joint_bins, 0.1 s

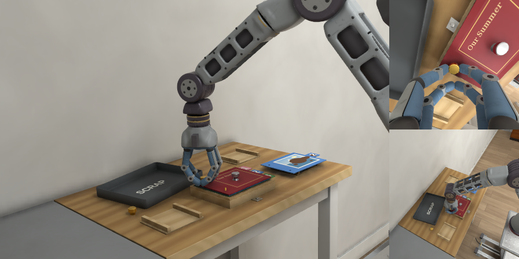R joints -18 28 100 0 52 166, 823 174 56, 0 0 -100, -84 -54 0, 16, tips 19 -16 147, 18 16 147, -18 7 143, -18 -6 144. Torso joints 374. Base. Camera -68 998 492, 72 -65 -24, -68 -73 -6

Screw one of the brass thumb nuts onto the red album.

128 128 128 128 128 128 38 128 126 128 128 129 128 128 129 128 128 127 129 128 128 128 128
